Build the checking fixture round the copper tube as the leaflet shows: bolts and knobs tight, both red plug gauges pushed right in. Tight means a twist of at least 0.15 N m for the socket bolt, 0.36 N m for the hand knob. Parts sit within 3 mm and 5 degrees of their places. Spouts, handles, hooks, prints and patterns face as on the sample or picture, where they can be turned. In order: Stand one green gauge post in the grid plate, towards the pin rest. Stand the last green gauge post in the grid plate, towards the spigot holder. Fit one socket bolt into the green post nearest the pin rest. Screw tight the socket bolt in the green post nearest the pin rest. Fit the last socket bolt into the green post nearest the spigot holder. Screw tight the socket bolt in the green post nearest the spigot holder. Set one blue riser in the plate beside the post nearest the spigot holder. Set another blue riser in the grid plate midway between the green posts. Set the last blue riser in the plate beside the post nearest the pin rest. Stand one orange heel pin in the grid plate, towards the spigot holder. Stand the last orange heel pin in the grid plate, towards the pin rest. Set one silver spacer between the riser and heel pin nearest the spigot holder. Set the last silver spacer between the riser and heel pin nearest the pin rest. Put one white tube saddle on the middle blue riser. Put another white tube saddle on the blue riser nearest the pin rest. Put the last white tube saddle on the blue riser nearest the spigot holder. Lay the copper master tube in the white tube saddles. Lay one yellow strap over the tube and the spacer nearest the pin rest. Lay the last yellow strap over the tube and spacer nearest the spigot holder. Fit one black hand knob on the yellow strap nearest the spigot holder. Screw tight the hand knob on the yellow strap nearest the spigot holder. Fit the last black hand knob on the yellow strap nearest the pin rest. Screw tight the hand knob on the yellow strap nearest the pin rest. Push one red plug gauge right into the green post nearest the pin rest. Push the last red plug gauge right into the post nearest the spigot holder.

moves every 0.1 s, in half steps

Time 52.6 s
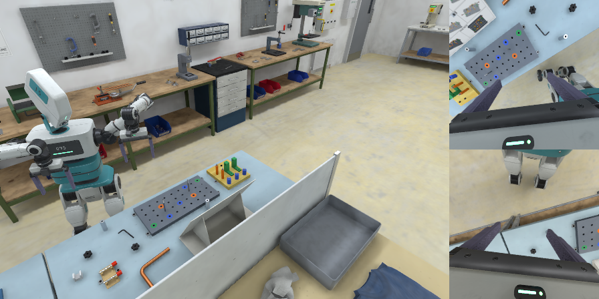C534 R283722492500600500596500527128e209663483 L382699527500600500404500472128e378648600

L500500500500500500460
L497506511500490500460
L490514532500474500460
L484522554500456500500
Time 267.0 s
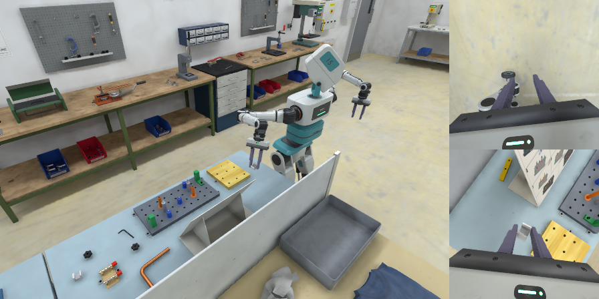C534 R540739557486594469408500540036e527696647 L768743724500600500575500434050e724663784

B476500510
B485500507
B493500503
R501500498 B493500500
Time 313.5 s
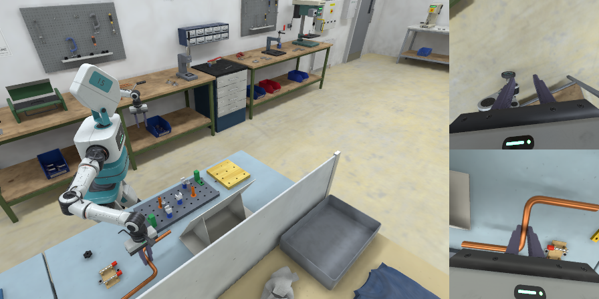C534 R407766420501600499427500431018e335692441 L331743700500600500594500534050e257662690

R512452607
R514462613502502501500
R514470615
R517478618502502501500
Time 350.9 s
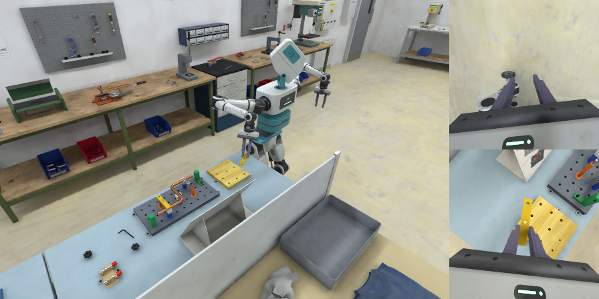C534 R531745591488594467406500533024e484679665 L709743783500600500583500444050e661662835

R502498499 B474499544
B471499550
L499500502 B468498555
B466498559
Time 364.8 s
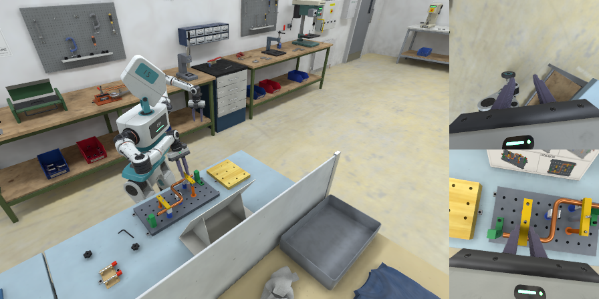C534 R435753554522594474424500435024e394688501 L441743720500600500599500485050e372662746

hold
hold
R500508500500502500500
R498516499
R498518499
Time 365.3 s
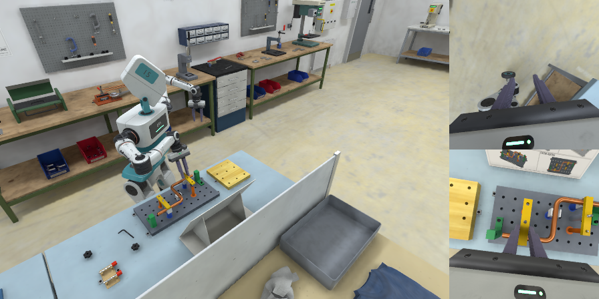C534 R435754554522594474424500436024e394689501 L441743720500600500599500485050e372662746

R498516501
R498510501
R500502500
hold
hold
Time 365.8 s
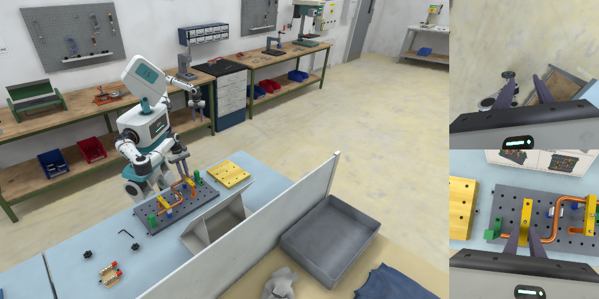C534 R434757554522594474424500436024e394690501 L441743720500600500599500485050e372662746

R500508500
R500518500
R500520500
R500518500
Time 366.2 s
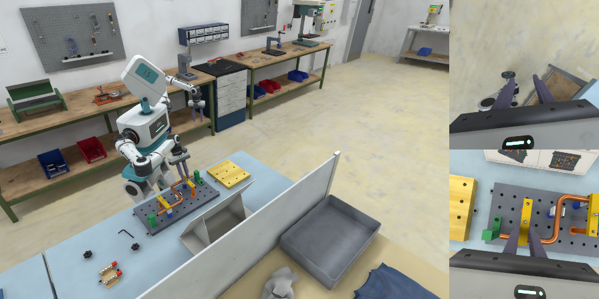C534 R434760554522594474424500436024e394692501 L441743720500600500599500485050e372662746

hold
hold
R500502500
hold
R500498500
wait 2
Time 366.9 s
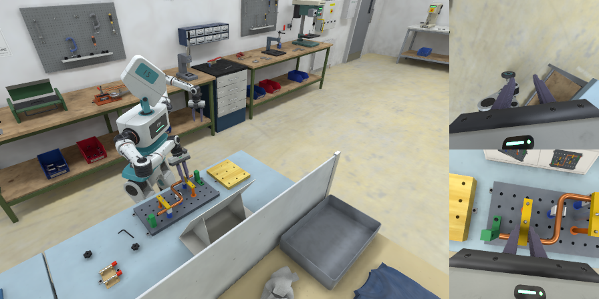C534 R434761554522594474424500435024e394693501 L441743720500600500599500485050e372662746

hold
R500500500500500500514
hold
hold
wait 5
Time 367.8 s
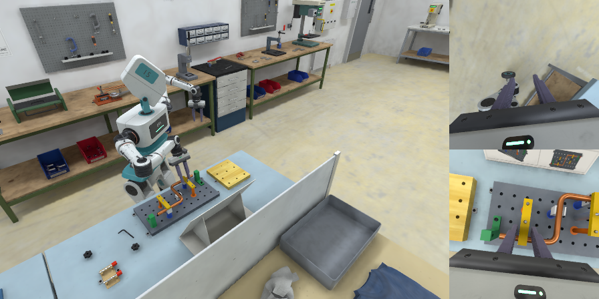C534 R434761554522594474424500435038e394693501 L441743720500600500599500485050e372662746

R499476496
R495450489500500500522
R480436460503496503500
R462438428504494505500
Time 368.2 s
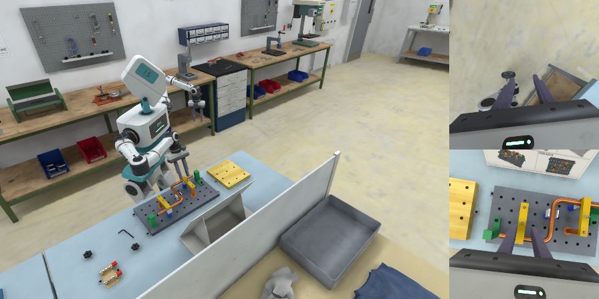C534 R432752550521594475424500435038e389689498 L441743720500600500599500485050e372662746

R452458406506494505500
R445482395506494507500
R442500392507492509500
R440510392506490507500
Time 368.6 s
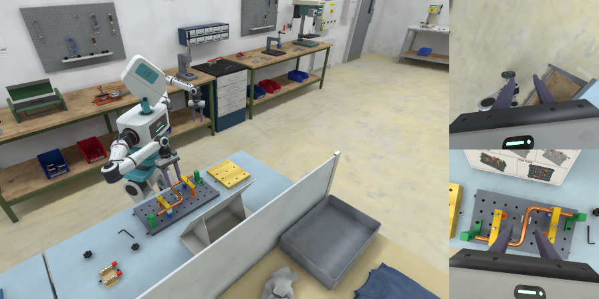C534 R423746531519596480427500431060e357690486 L441743719500600500599500485050e372662746

R436516394504488507500
R431518397504486507500
R426520403504482505500
R421524406502476506500
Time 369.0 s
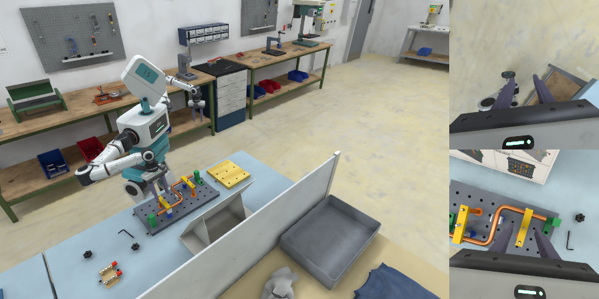C534 R406751506516598487436501423060e325694489 L441743720500600500599500485050e372662746

R414526412502472506500e387516547 Le498500501
R412528417501470504500e399518554
R411532422501468504500e414512554
R407534423501468504500e428508554
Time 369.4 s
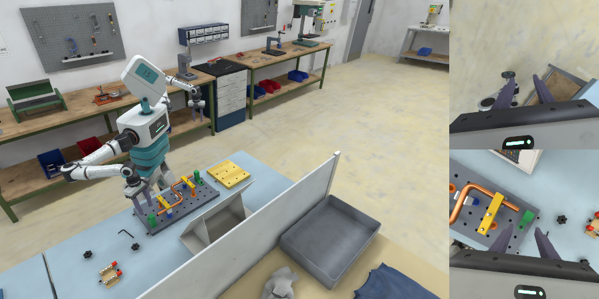C534 R387757487515599493455501411060e302697501 L441743719500600500599500485050e372662746

R406532425499466504500e445504547
R404532428500466506500e459506539
R402530428500466508500
R402530428500468506500
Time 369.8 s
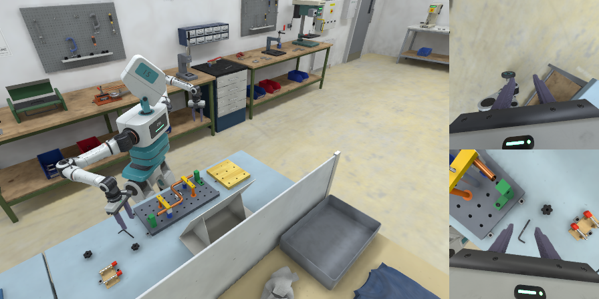C534 R366764471513599498478501402060e292699510 L441743720500600500599500485050e372661746

R400530429500468508500
R400528429498468509500e495502506
R400528429499470511500e500504500
R401528431499470511500e503500497
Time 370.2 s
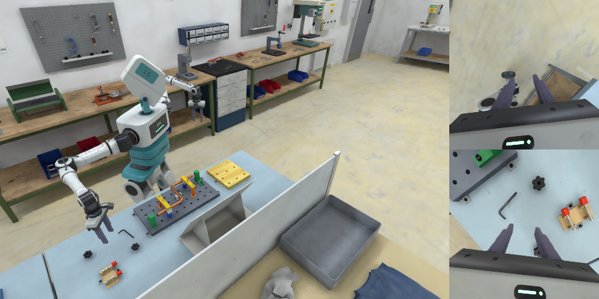C534 R344771455508600501501501400060e290698512 L441743719500600500599500485050e372662746

R404526434497472511500e508498491
R411522438496474509500e514498483
R437516454498480507500e511500488
R463510471497488505500
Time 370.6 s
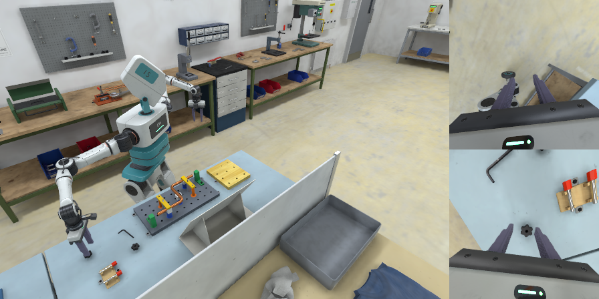C534 R325776443502600501519501402060e292698509 L441743719500600500599500485050e372662746

R483504486497494505500
hold
hold
R502500499
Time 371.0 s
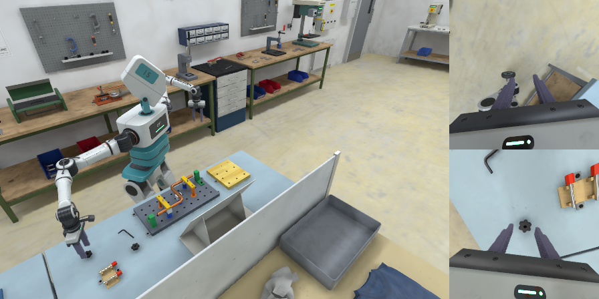C534 R323776441500600500522500402060e293698509 L441743720500600500599500485050e372662746

hold
hold
R503520497500498500500
R505540494
R503542497499498498500
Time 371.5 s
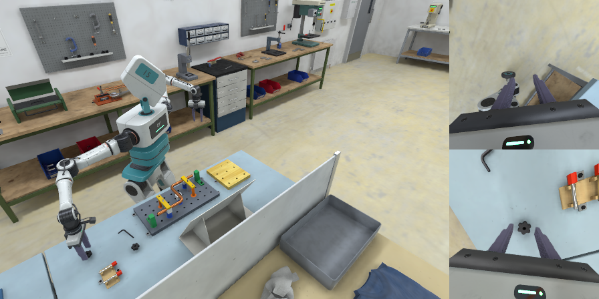C534 R323780440500600500523500403060e294699508 L441743720500600500599500485050e372662746

R500534500499498498460
R500518500500500500460
R500506500500500500460
R500500500
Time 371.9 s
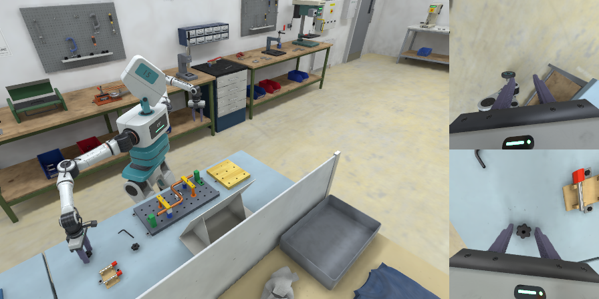C534 R323785440500600500524500403052e295699507 L441743720500600500599500485050e372662746

R500500500500500500460
R500500500500500500464
R500500500
hold
hold
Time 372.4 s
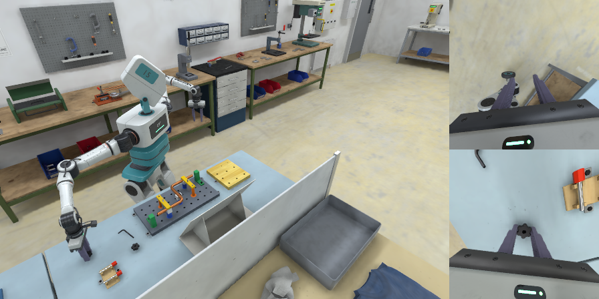C534 R323785440500600500524500403036e295699507 L441743720500600500599500485050e372662746

R504474505500498500500
R512448511500492500500e489494512
R535434534500476500500e484492515
R557434554500460500500e479486521
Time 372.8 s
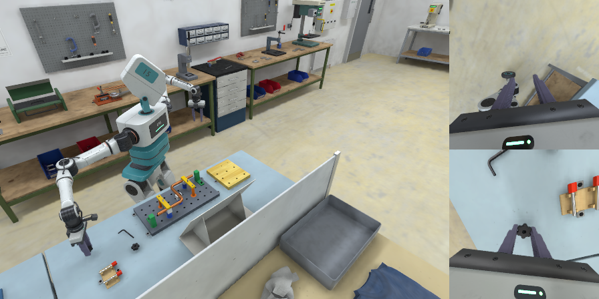C534 R327776443501600500532499405036e292698510 L441743720500600500599500485050e372661746

R572446571501448502500e484494517
R581458579502442499500
R586470581502440499500
R586476583502438499500
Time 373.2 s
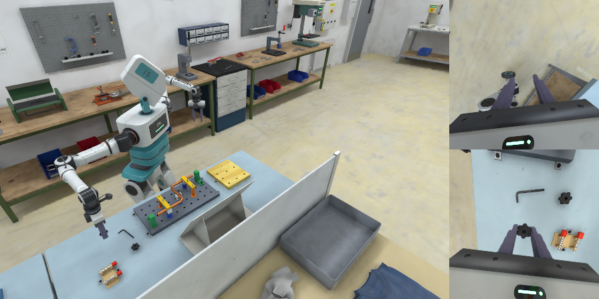C534 R342767457500600499563499423036e289696512 L441743720500600500599500485050e372661746

R587478585502438499500e513500486
R587480585502438499500e522504477
R586478583502438499500e529504471
R586478583502438499500e541498461
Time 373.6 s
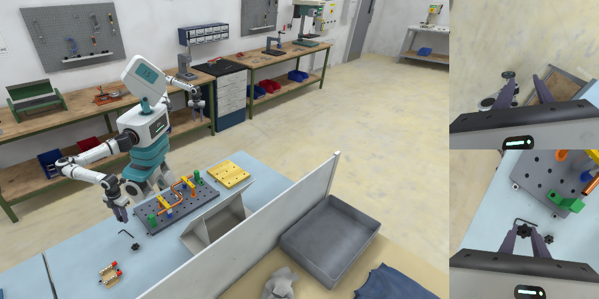C534 R363761478500600499594500466036e294696508 L441743720500600500599500485050e372662746

R588478583502440499500e552500456
R586478583502440499500e563500451
R586478583502440499500e574498447
R586478583502440499500
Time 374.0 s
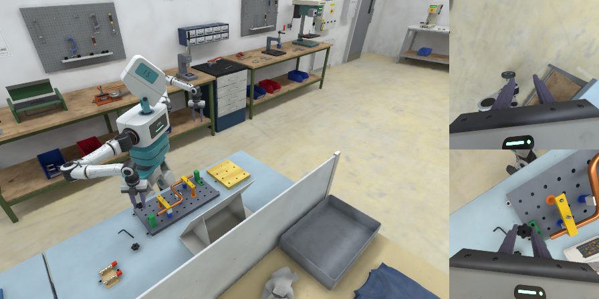C534 R380757494500600499600500506036e307696497 L441743720500600500599500485050e372662746

R586478583502438499500
R586478583502438499500
R586478581502440499500
R586478581502440499500
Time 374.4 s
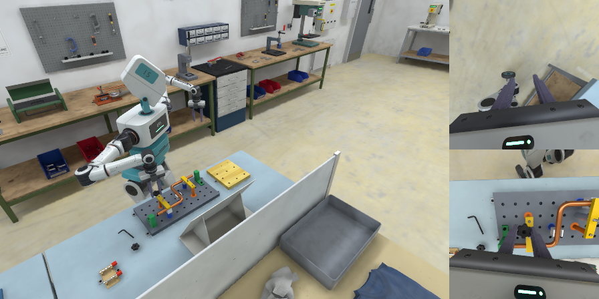C534 R401751515500600500583500555036e332694487 L441743720500600500599500485050e372662746

R586478583500440500500e633486487
R586478583499440498500e634478501
R586478583501440498500e629484513
R586482583502440499500e626486524
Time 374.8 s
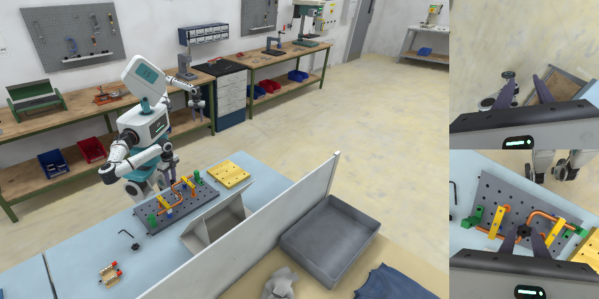C534 R420746533500600500550500587036e362691487 L441743720500600500599500485050e372662746

R584496582502440499500
R578514575499444498500
R555534555499460498500
R531544529501478498500
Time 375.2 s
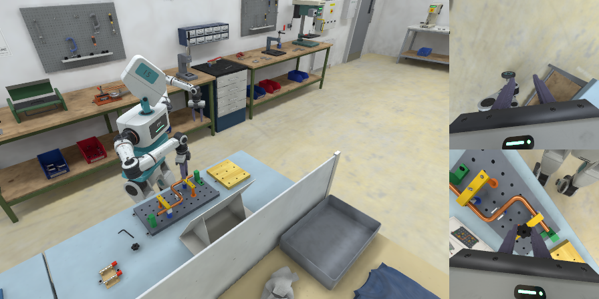C534 R436749549499600499512501599036e385690495 L441743720500600500599500485050e372662746

R513530511
R502512501
R500502500500500500500
hold
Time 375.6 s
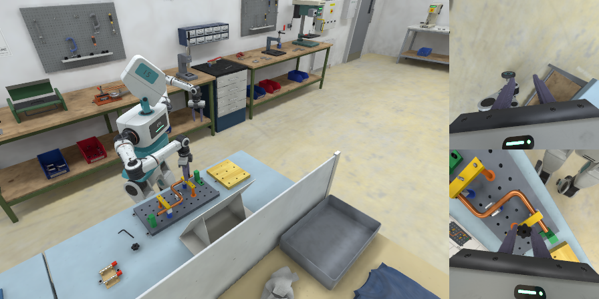C534 R437753550500600500508500600036e386692496 L441743720500600500599500485050e372662746

hold
hold
hold
R499508498
R501516498
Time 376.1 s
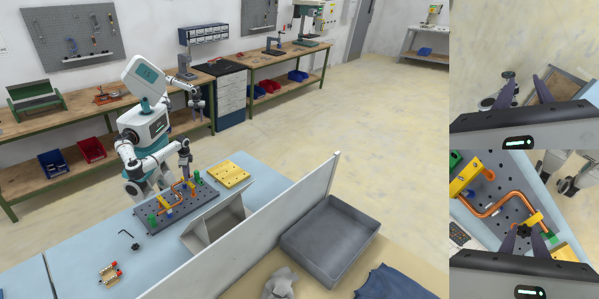C534 R437754550500600500508500600036e386693496 L441743720500600500599500485050e372662746

R502518499
R502516499
R500516500
R500518500
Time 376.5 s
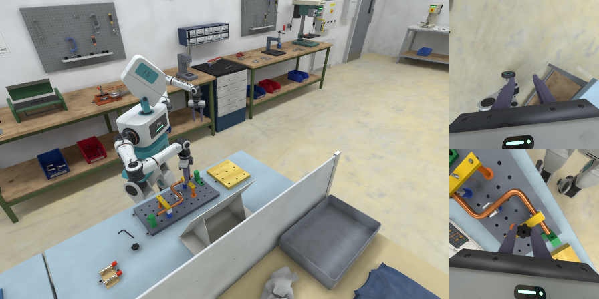C534 R438758550500600500508500600036e386695496 L441743720500600500599500485050e372662746

hold
hold
hold
R499502498500546500500
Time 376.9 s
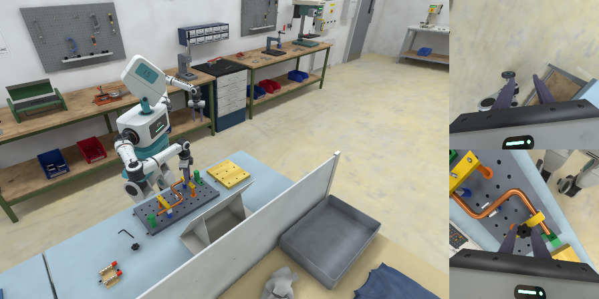C534 R438758550500600500513500599036e386695496 L441743720500600500599500485050e372662746

R499500498500590500500
R500500500500606500500e498494499
R500500500500608500500
R500500500500608500500
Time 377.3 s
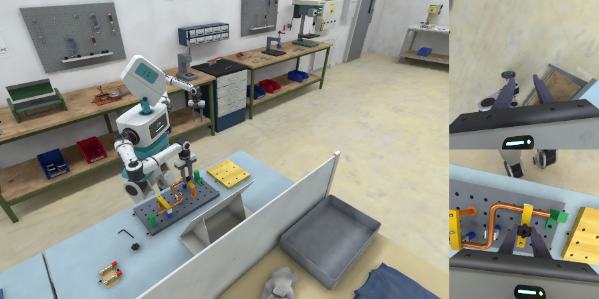C534 R438758550500600500580500560036e386694496 L441743720500600500599500485050e372662746

R500500500500608500500
R501500502500608500500
R501500502500608500500
R501500502499608498500e498492499
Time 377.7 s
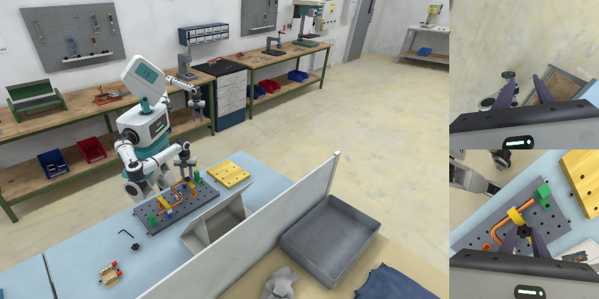C534 R438758550500600500599500483036e386695496 L441743719500600500599500485050e372662746

R501500502499608498500
R502500501500608500500
R502500501500608500500
R502500501499608498500
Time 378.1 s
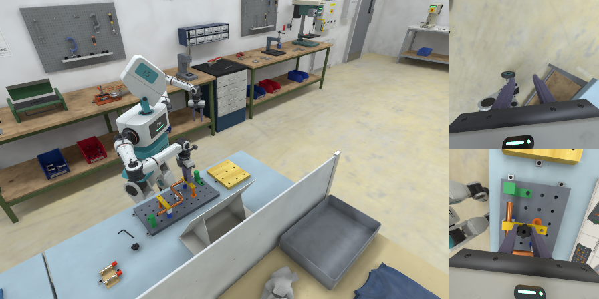C534 R437758550500600500563500422036e386694496 L441743719500600500599500485050e372662746

R502500501499608498500
R504500501500608500500e500494500
R504500501499608498500
R504500501499608498500
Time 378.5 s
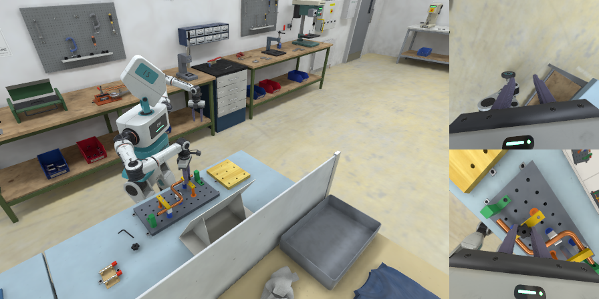C534 R437758550500600500486500401036e386694496 L441743720500600500599500485050e372662746

R504500501499606498500
R504500499499608498500
R504500499499608498500e500494500
R504500499500608500500
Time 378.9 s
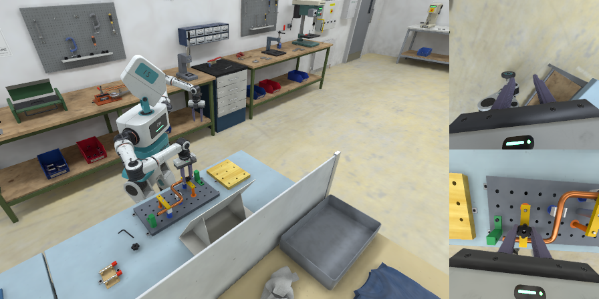C534 R437758550500600500413500450036e386693496 L441743720500600500599500485050e372662746

R504500499500608500500
R503500497499608498500
R503500497500600500500
R503500497500562500500
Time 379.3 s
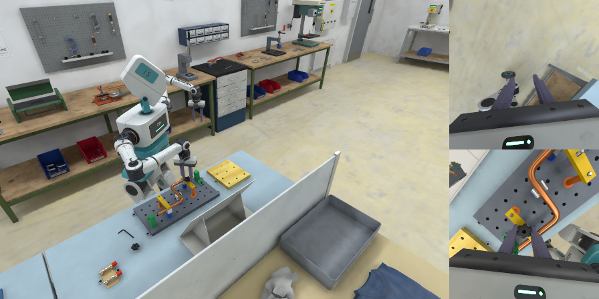C534 R438758551500600500403500523036e386694496 L441743720500600500599500485050e372661746

R503500497500522500500
hold
hold
R500500500
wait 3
R500500500500500500510
hold
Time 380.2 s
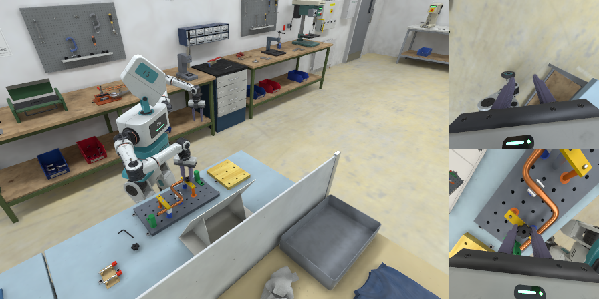C534 R438758551500600500404500527036e386694496 L441743720500600500599500485050e372661746

hold
hold
hold
hold
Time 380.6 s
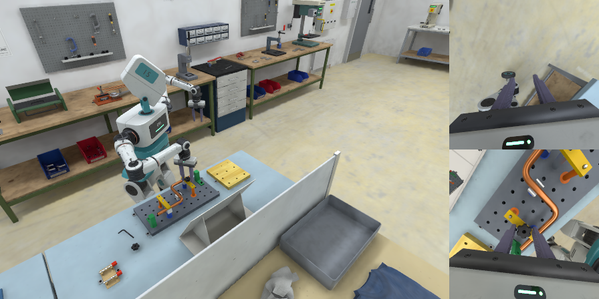C534 R438758551500600500404500527046e386694496 L441743720500600500599500485050e372661746

R502500499500482500500
R501500498500438500500
R501500498500402500500
R500500500500388500500
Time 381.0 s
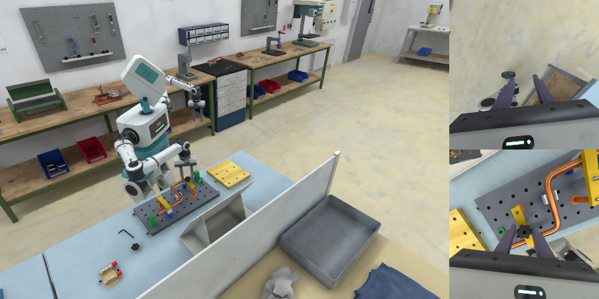C534 R438758550500600500401500486046e386694496 L441743720500600500599500485050e372661746

R500500500500384500500
R500498500500384500500e498496499
R500498500500386500500
R498500501500386500500
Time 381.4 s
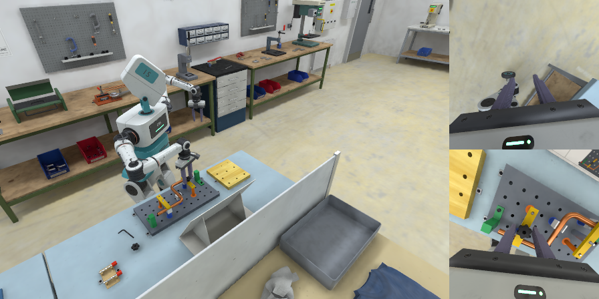C534 R438758550500600500447500415046e386694496 L441743720500600500599500485050e372661746

R498500501500384500500
R500500500500384500500
R500500500500384500500e498494501
R500500500500386500500
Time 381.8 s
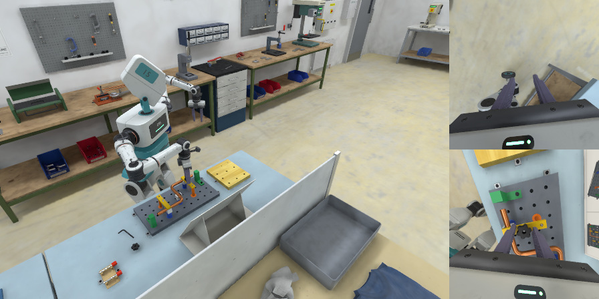C534 R438758550500600500542500409046e386694496 L441743720500600500599500485050e372661746

R500498500500386500500
R500500500500384500500
R500500500500384500500
R500500500500386500500
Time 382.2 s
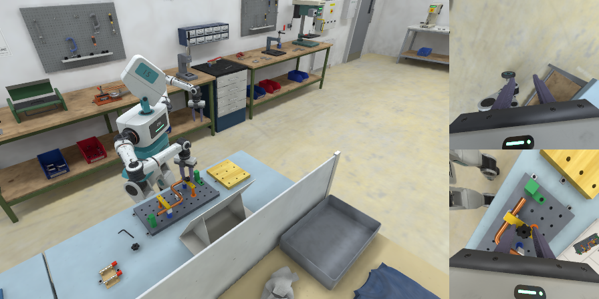C534 R438758550500600500597500474046e386695496 L441743720500600500599500485050e372661746

R500500500500386500500
R500500500500386500500e499498498
R501500498500384500500
R501500498500384500500
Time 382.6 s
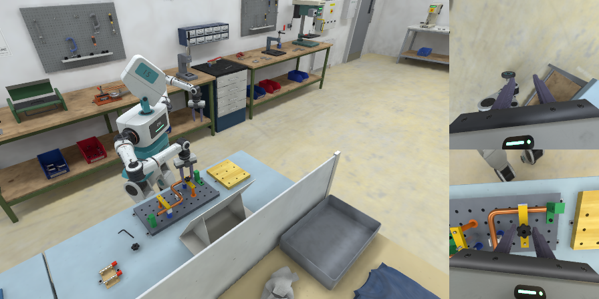C534 R438758550500600500582500557046e386695496 L441743720500600500599500485050e372661746

R500500500500386500500
R500500500498386501500e502496499
R500500500498384501500
R500500500500384500500
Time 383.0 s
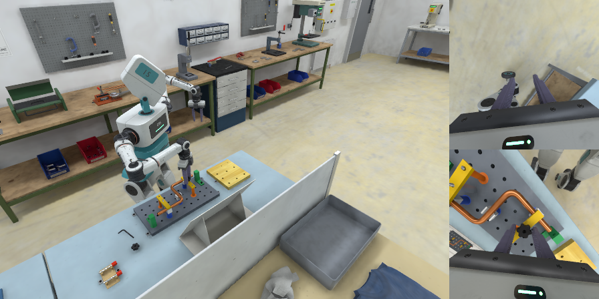C534 R438758550500600500509500600046e386695496 L441743720500600500599500485050e372661746

R500500500500404500460
R500500500500448500460
R500500500500484500460
R500500500500498500460
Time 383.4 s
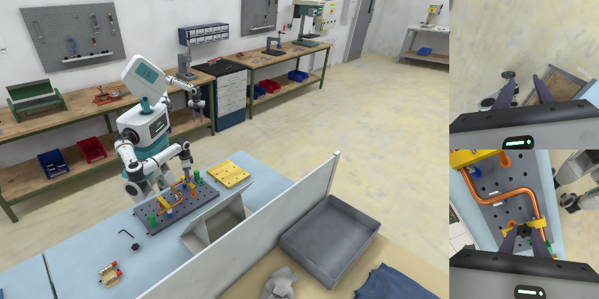C534 R438758550500600500475500597036e386696496 L441743720500600500599500485050e372661746

R500500500500502500490
R500500500500502500490
R500500500500518500490
R500500500500558500500
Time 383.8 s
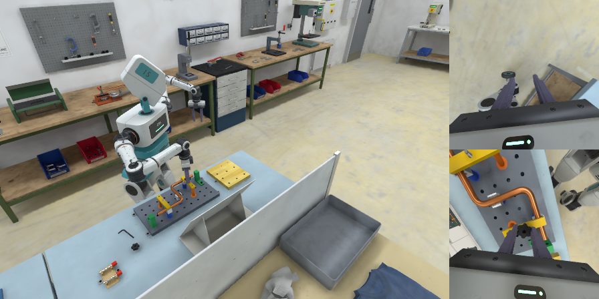C534 R438758550500600500486500599036e386696496 L441743720500600500599500485050e372661746

R500500500500592500500e499494498
R500500500500604500500
R500500500500606500500
R500500500500606500500
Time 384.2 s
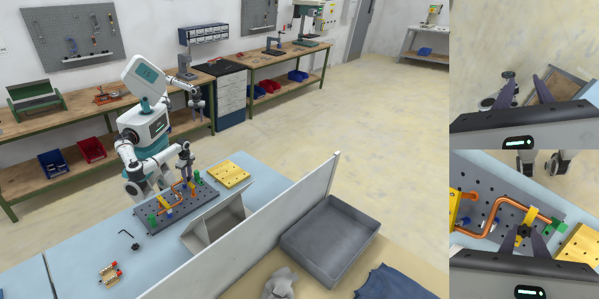C534 R438758550500600500560500580036e386695496 L441743720500600500599500485050e372661746

R500500500500606500500
R500500500500606500500
R500500500500606500500e499496498
R500500500500606500500
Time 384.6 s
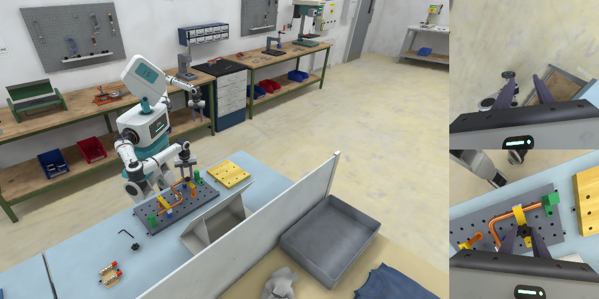C534 R438758550500600500597500522036e386695496 L441743720500600500599500485050e372661746

R500500500500606500500
R501500502500606500500
R502500501500608500500e502496499
R502500501499608498500
